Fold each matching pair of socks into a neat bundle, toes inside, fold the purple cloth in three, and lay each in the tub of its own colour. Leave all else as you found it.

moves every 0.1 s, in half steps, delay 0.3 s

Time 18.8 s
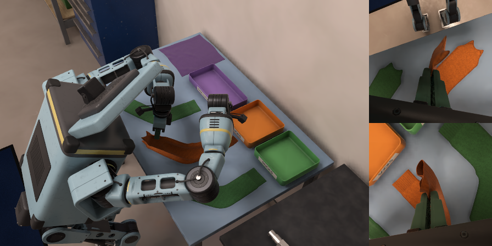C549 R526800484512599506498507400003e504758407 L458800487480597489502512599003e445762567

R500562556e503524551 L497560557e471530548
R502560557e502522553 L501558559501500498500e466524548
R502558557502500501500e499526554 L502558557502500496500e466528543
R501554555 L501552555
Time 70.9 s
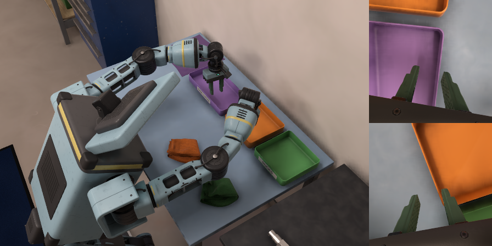C549 R547812513495599513592500538037e513768439 L523812569505599488408500462038e444762570

B500539508
B500539508
L500500500 B501539507
B501539507
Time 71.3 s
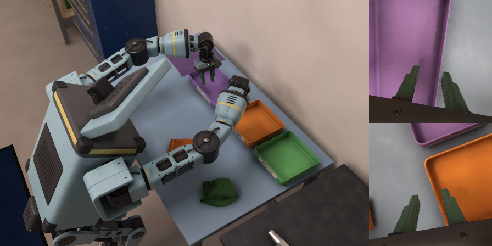C549 R538812532494599513592500540037e506768457 L513812587506599488408500460038e433762586

B501540508
B500540508
B500540508
B500539507
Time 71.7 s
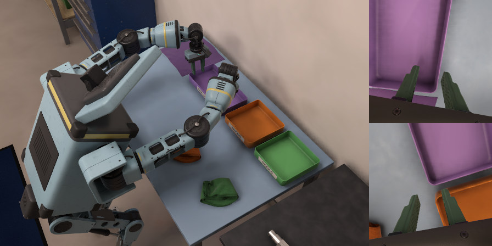C549 R528812551494599513591500542037e498768475 L503812606506599488409500458038e423762603

B501538507
B501538507
B500537507
B500536507
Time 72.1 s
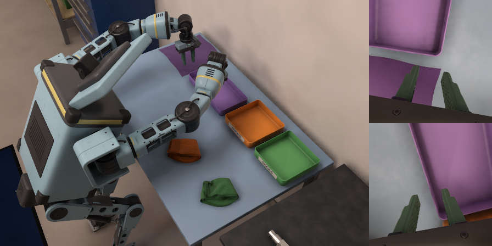C549 R519812567494599512590500544037e492768489 L492812621506599488410500456038e414762615

B500535507
B500534507
B501533506
B501532506
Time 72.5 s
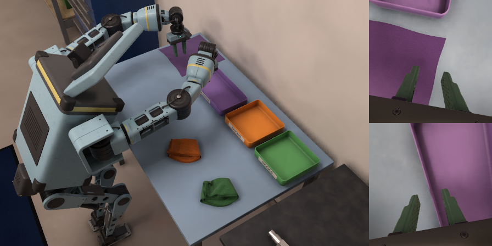C549 R508812586494599512589500546037e482768509 L480812640507599488411500454038e400762633

B500530506
B500528506
B500526505
B501524504
